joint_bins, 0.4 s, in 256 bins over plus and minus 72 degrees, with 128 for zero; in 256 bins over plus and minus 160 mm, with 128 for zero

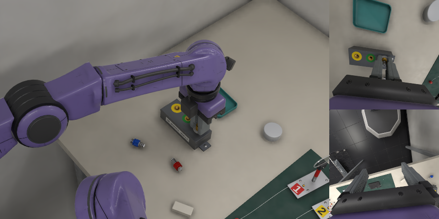R joints 140 26 69 115 105 93 -132, 357 -34 198, 0 0 -100, 0 100 0, 94. L joints 103 -1 12 24 15 -90 -141, 702 203 49, 5 -1 -100, 11 -99 1, 15. Torso joints 642. Camera 220 -324 1021, 36 49 -79, 84 -55 4

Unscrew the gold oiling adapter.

128 128 128 128 128 128 128 255 128 126 121 127 136 127 213 27 128
